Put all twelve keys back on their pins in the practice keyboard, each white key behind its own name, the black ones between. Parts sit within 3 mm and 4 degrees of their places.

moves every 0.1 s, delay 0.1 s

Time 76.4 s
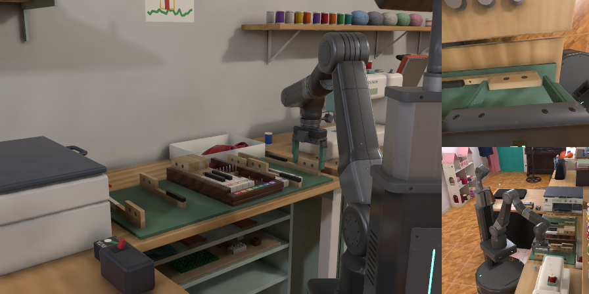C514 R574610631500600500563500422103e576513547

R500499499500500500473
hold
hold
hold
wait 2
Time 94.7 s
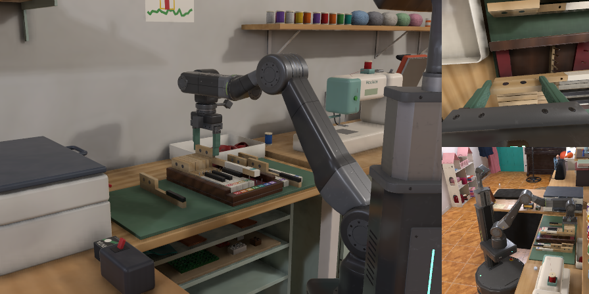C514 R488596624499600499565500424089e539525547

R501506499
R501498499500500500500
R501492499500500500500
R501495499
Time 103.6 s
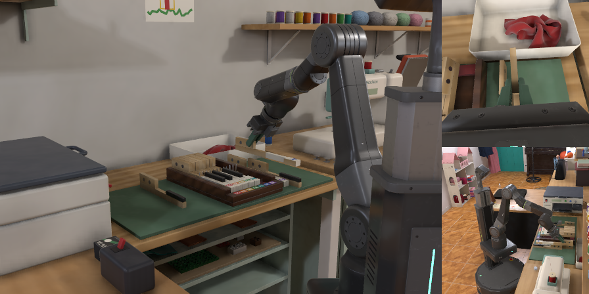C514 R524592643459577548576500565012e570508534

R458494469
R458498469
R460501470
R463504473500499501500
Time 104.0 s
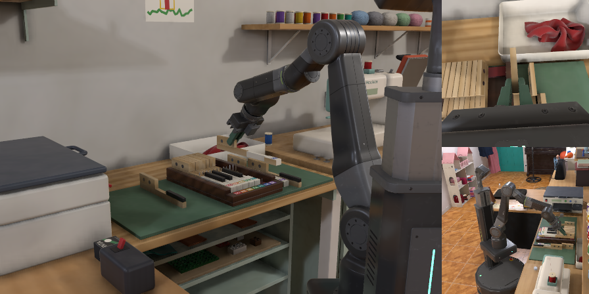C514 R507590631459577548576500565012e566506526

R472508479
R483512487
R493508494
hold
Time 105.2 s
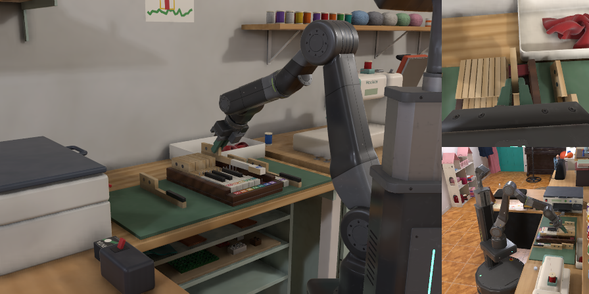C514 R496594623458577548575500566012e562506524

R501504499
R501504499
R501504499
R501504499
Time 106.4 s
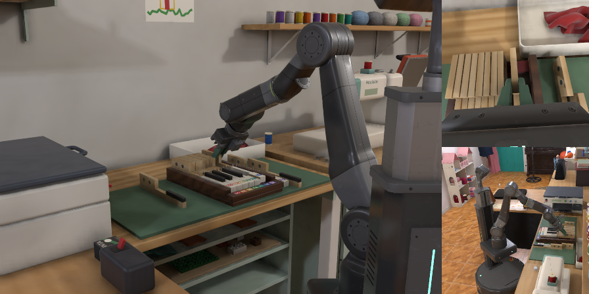C514 R496601623458577548575500566012e560507526

hold
R501500500
hold
hold
hold
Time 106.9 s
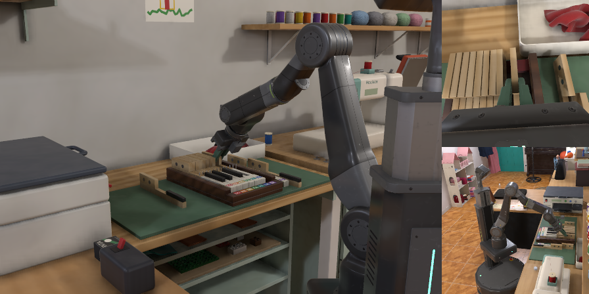C514 R496602623458577548575500566012e559507527

R500500499500500500510
R500500499500500500505
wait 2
R501499500500500500500
hold
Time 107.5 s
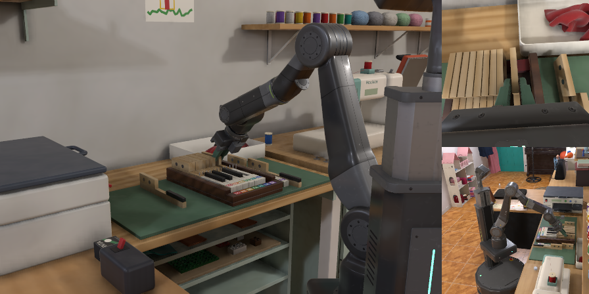C514 R496602623458577548575500566017e559507527

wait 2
R501486499
R505473498
R521472492
R539482487500500499503
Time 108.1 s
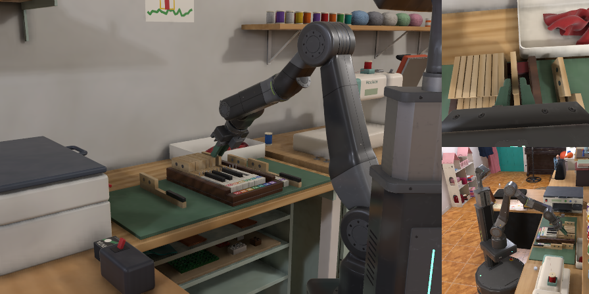C514 R496597623458577548575500566017e561506525

R550490484499501499500
R552497483
R553500483499501499500
R553500483498501498500
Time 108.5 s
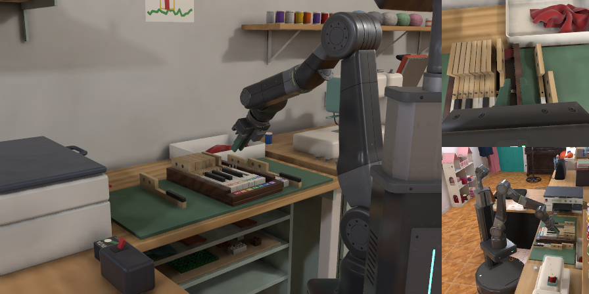C514 R515592617459578547576500565020e573502515

R553500484498501498500
R552501484499501498500
R549507484499501499500
R543513486499501499500
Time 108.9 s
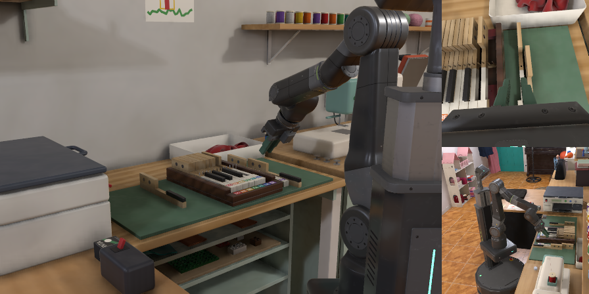C514 R538592610461579547577500564020e582500505

R530518491499501499500
R517519495499501499500
R507513498
hold
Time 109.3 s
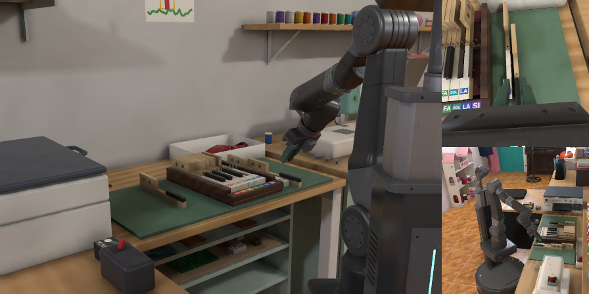C514 R551599606462580546577500563020e585499502

hold
hold
hold
hold
R499500501
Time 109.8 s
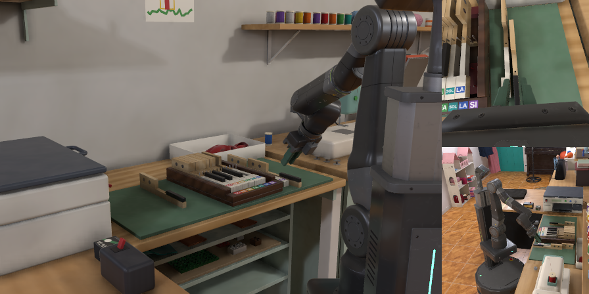C514 R551600606463581546578500563020e584499503

hold
hold
hold
R500506501
R498512502
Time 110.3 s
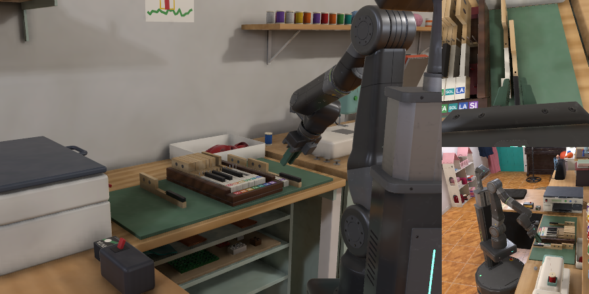C514 R551600606463581546578500563020e584499503

R497516504
R497518504
R497516504
R498512503
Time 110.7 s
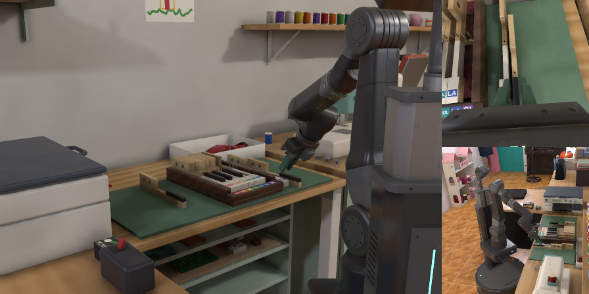C514 R550607607463581546577500563020e582500509

R499506501
hold
hold
R500499499500500500480
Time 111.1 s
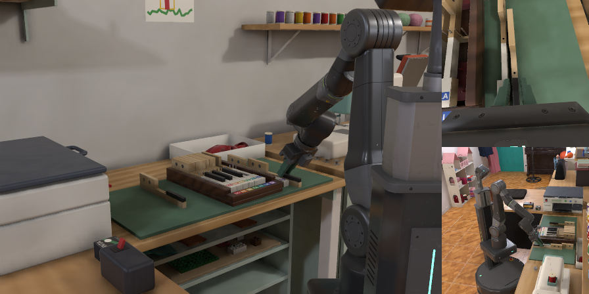C514 R549610608463581546577500563020e581500512

hold
hold
R501500500
hold
hold
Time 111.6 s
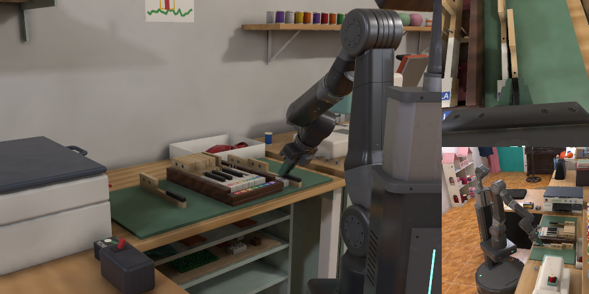C514 R549610608463581546577500563012e581500512

R500488500
R500475500
R499462499
R495456499
R483459498
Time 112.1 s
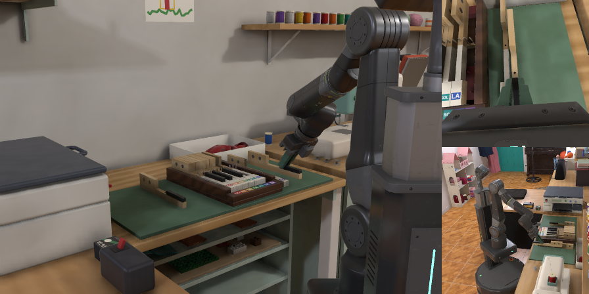C514 R549601608463581546577500563012e583500506

R470468497500499500500
R460482496
R455493496500499501500
R452499495500498501500
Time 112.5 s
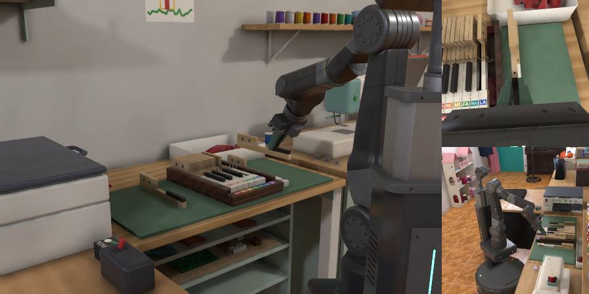C514 R538587607463581545577500564012e584499500

R452500495
R454501495
R459504495501499501500
R470508496
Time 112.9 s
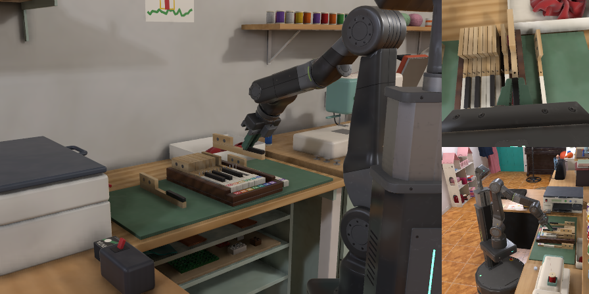C514 R518587605462581545576500565012e579500505

R481510498500499501500
R492507499
hold
hold
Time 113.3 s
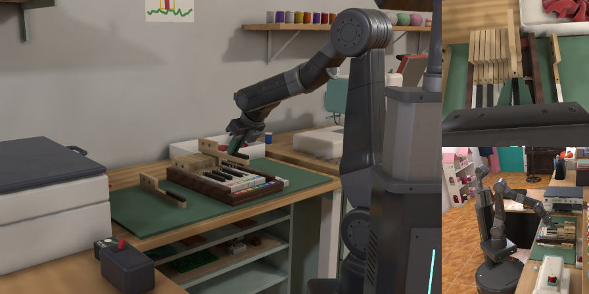C514 R508591604461581544575500566012e575501509

R501499500
hold
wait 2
R501501499
R501502499
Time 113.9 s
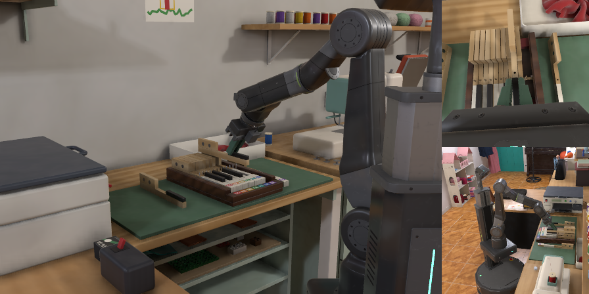C514 R508591604461581545575500566012e575501509

R501504500
R501505500
R501505500
R501505499
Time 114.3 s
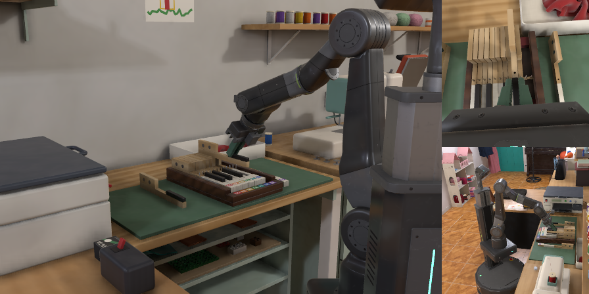C514 R508593604461581545575500566012e574501509

R500505499
R500505500
R501505500
R501505500
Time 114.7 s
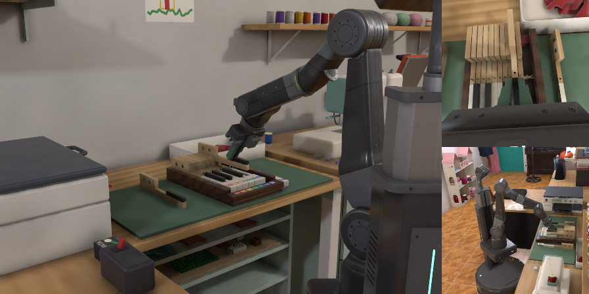C514 R508595604461581545575500566012e573501510

R501505499
R501505499
R501505500
R500505500
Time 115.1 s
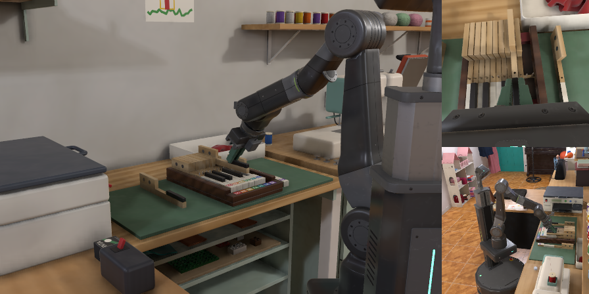C514 R508598604461581545575500566012e572501511

R500505500
R501505499
R501505499
R501505500
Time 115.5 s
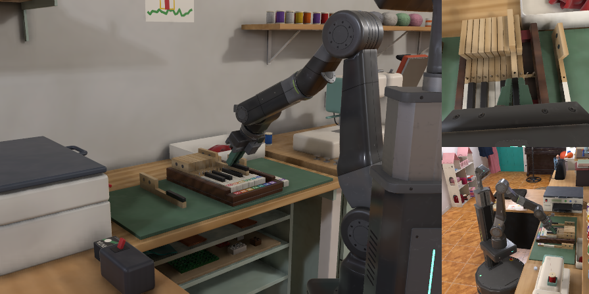C514 R508600604461581545575500566012e571501512

R500505500
R500505500
R501505499
R501503499
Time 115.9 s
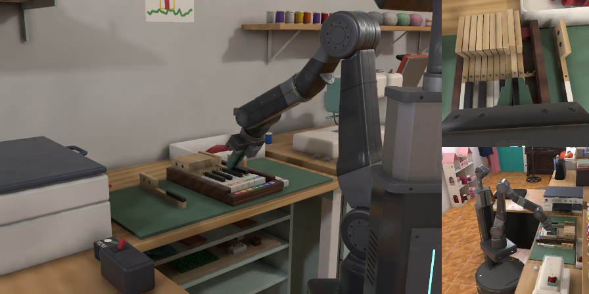C514 R508603604461581545575500566012e570502513

R501501500
hold
hold
R500500500500500500510
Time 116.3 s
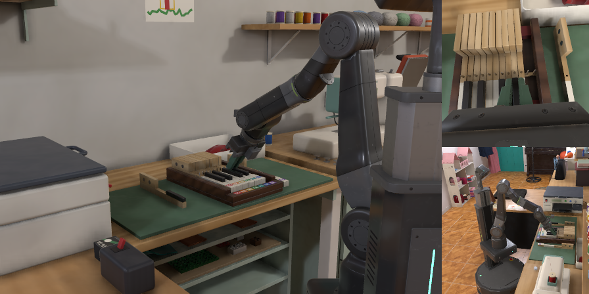C514 R508603604461580545575500566012e570502514

R500500500500500500506
hold
hold
hold
hold
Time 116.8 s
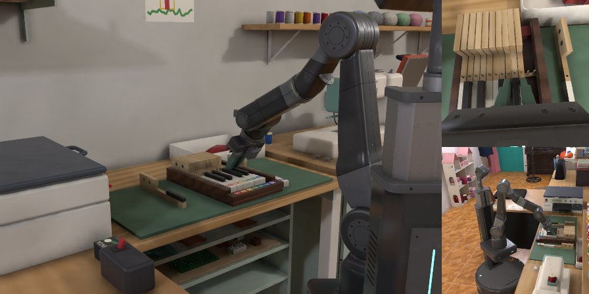C514 R508604604461581545575500566017e570502514

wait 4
R502500499
hold
hold
hold
R501486500
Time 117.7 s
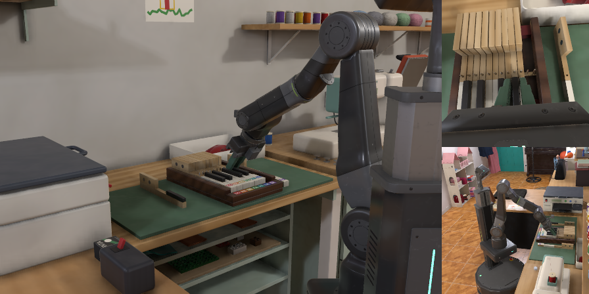C514 R508604604461581545575500566018e570502514

R502475503
R509475518501501501500
R516483534
R520491544501501501500
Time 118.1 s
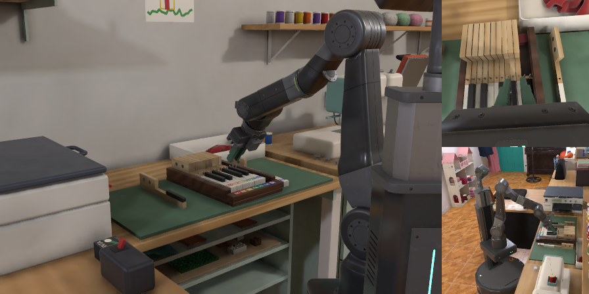C514 R510596607461580545576500565018e572501512

R521497545502502501500
R520504543502502501500
R519509539502502501500
R514514528
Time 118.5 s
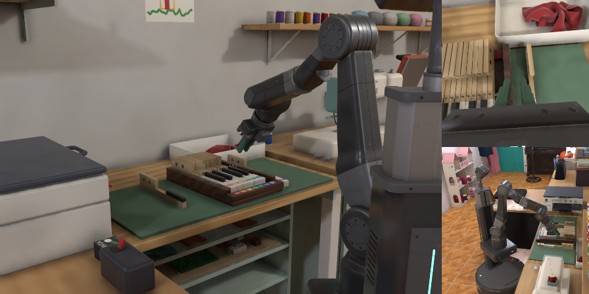C514 R518595626460579547577500564018e570504522

R508515515502501501500
R503510506
hold
hold
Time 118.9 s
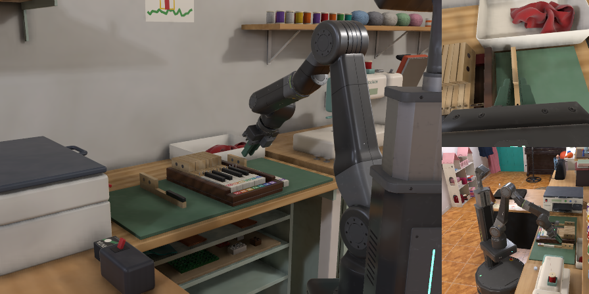C514 R522601634460577549578500563018e569506529

hold
R501499499
hold
R498504502
R495509505
R493514507
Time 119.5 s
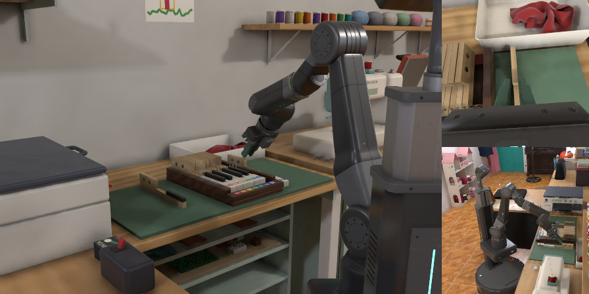C514 R521602635460577550578500563018e568506530

R493515508
R494513508500500500500
R496509506
R498505502
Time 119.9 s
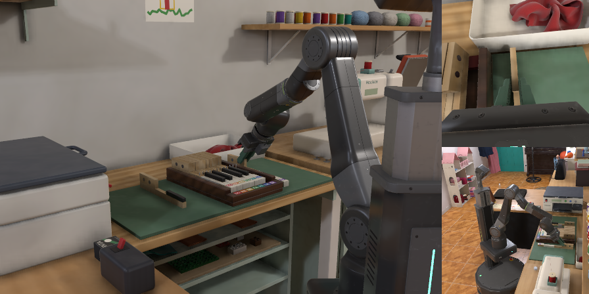C514 R518608639460577549578500563018e565509536

R500501500500500500500
hold
R501499499500500500483
R501499499
hold
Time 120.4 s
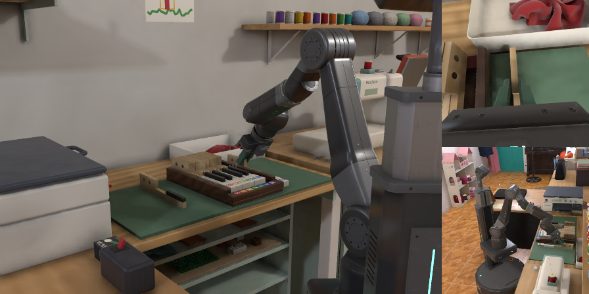C514 R518609639460577549578500563018e564510537

hold
hold
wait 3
R501488499
R500476499
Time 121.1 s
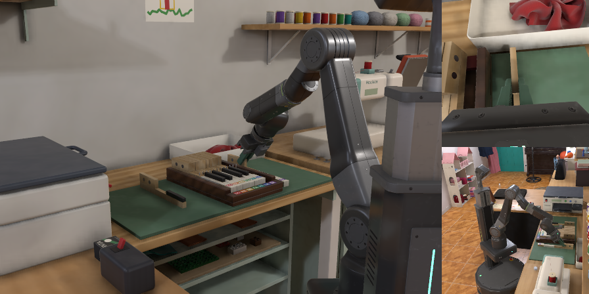C514 R518609639460577549578500563012e564510537

R499464498
R495461496
R485467488500499500500
R474478481500498500500
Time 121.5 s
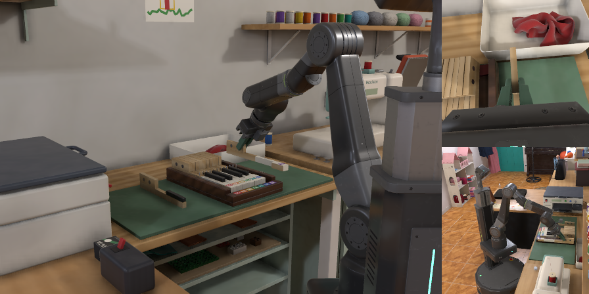C514 R516594638460577549578500563012e567507531

R469492478500497500500
R470502479
R477509484
R486510489500499500500
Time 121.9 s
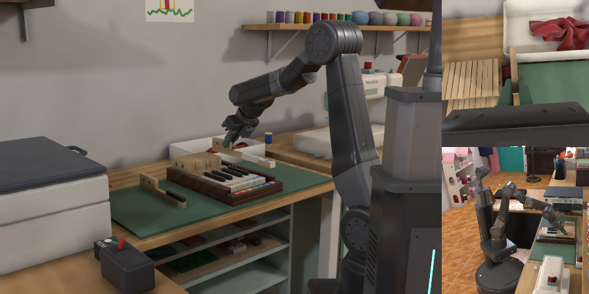C514 R503592629459578548576500565012e565506526

R495507495
hold
hold
hold
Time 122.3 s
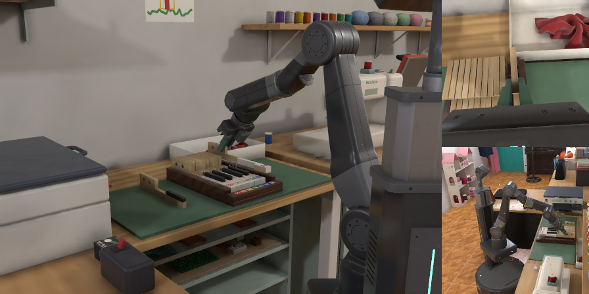C514 R501595628459578548575500566012e563506526

hold
R500500499
R500501499
R501502499
R501504500500500501500
R501505500
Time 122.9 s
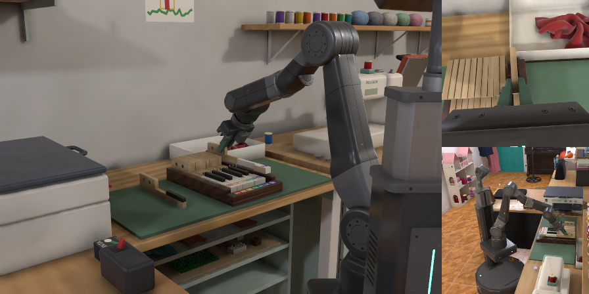C514 R501595627459578548575500566012e563506526

R501505499
R501504499
R501505499
R501505499
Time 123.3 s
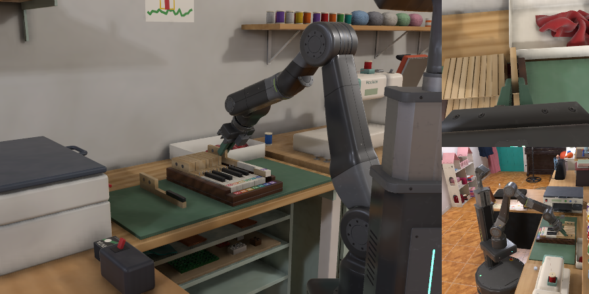C514 R501598628458577548575500566012e562507527

R501505499
R501504499
R500504500
R500504500
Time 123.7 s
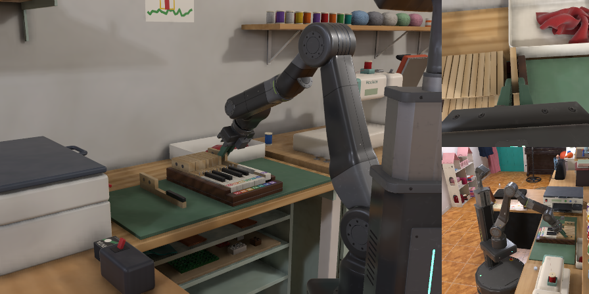C514 R501600627458577548575500566012e561507528

R501504499
R501503499
hold
hold
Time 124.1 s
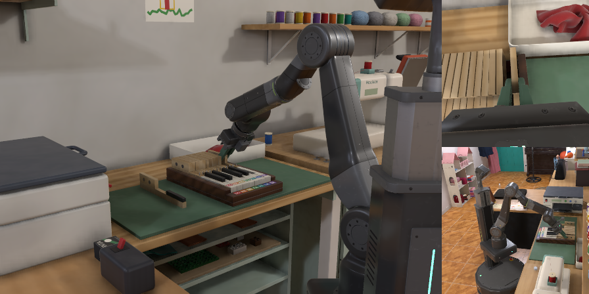C514 R501602628458577548575500566012e561508529

R501499500500500500510
R501499500500500500505
hold
hold
hold
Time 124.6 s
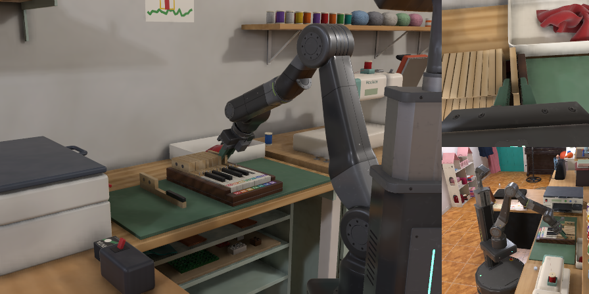C514 R501602628458577548575500566017e561508529

hold
R500487499
R499475496
R492473483
R484480468500500500503
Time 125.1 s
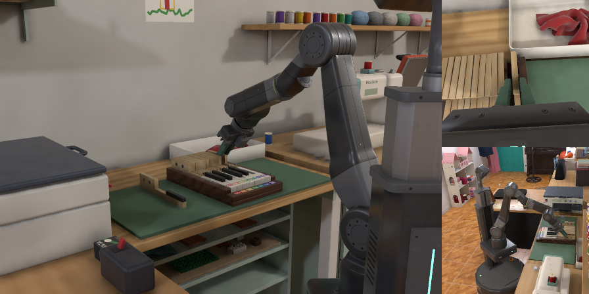C514 R501597627458577548576500566017e562507527

R478489458
R477496456
R476500456500501499500
R476500455499501499500
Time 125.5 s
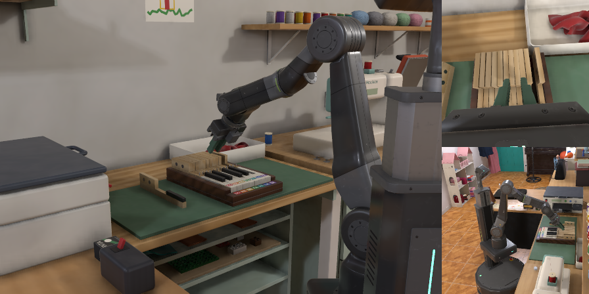C514 R492592612459577548576500565020e564504517

R476500455
R477499456
R477499456499501500500
R477500455
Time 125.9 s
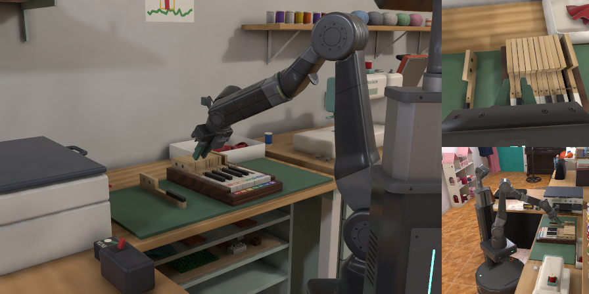C514 R482592593460578548576499564020e564502510

R476501456499501500500
R477502456
R479507459499500500500
R482513464499500500500
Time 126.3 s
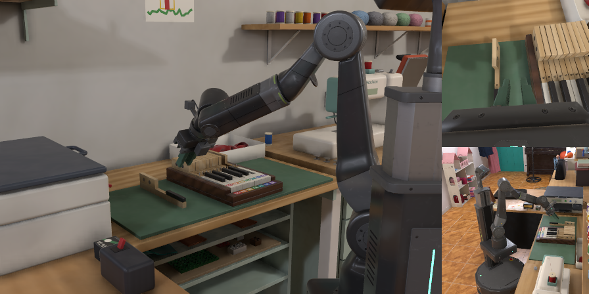C514 R471593574462579548578500563020e563502505

R488518476
R493518487
R498511495
hold
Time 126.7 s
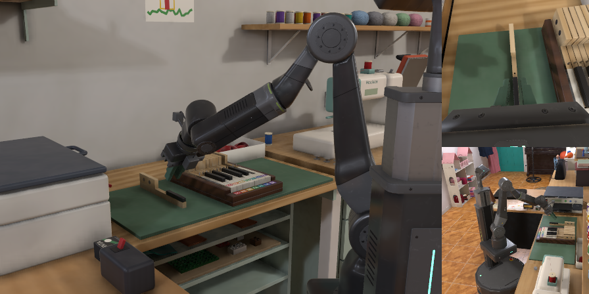C514 R465599563462579548578500563020e558503504

R501500500
hold
R501500501
R500504502
R499510504
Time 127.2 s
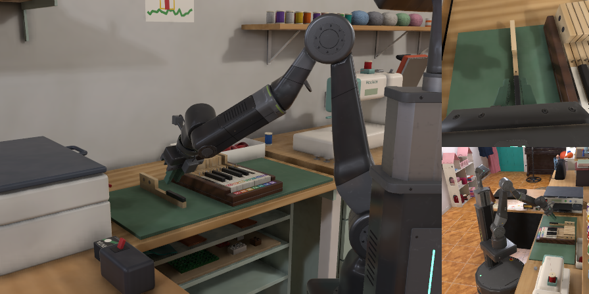C514 R465601562462579547578500563020e557504504

R498516505
R498518505
R498516504
R499512503
